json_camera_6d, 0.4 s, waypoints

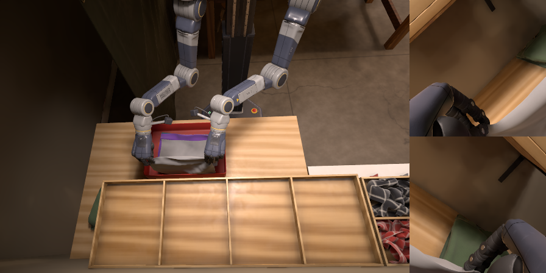R -225 103 981, 4 59 81, -10 81 -58, 0, tips 14 36 124, 24 47 125, 6 48 126, -10 43 56, -22 41 51. L 24 92 964, 1 59 81, 24 -79 57, 0, tips 21 -50 121, 25 -59 127, 5 -35 116, -10 -43 56, -22 -42 51. Base. Camera 1134, -6 -41 -91
{"right": {"position": [-0.225, 0.103, 0.981], "rotation": [0.994, 0.059, -0.091, -0.101, 0.806, -0.583], "gripper": 0.000, "thumb": [0.014, 0.036, 0.124], "index": [0.024, 0.047, 0.125], "middle": [0.006, 0.048, 0.126], "ring": [-0.010, 0.043, 0.056], "little": [-0.022, 0.041, 0.051]}, "left": {"position": [0.024, 0.092, 0.964], "rotation": [-0.971, -0.188, 0.151, 0.240, -0.785, 0.570], "gripper": 0.000, "thumb": [0.021, -0.050, 0.121], "index": [0.025, -0.059, 0.127], "middle": [0.005, -0.035, 0.116], "ring": [-0.010, -0.043, 0.056], "little": [-0.022, -0.042, 0.051]}, "base": [0.000, 0.000, 0.000]}

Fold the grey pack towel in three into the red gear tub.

{"right": {"position": [-0.225, 0.107, 0.983], "rotation": [0.994, 0.060, -0.092, -0.102, 0.807, -0.582], "gripper": 0.000, "thumb": [0.021, 0.078, 0.101], "index": [0.016, 0.027, 0.114], "middle": [0.003, 0.026, 0.111], "ring": [-0.010, 0.043, 0.056], "little": [-0.021, 0.041, 0.051]}, "left": {"position": [0.025, 0.095, 0.965], "rotation": [-0.971, -0.189, 0.149, 0.240, -0.788, 0.567], "gripper": 0.000, "thumb": [0.022, -0.079, 0.101], "index": [0.018, -0.029, 0.113], "middle": [0.004, -0.033, 0.114], "ring": [-0.010, -0.043, 0.055], "little": [-0.021, -0.041, 0.051]}, "base": [0.000, 0.000, 0.000]}
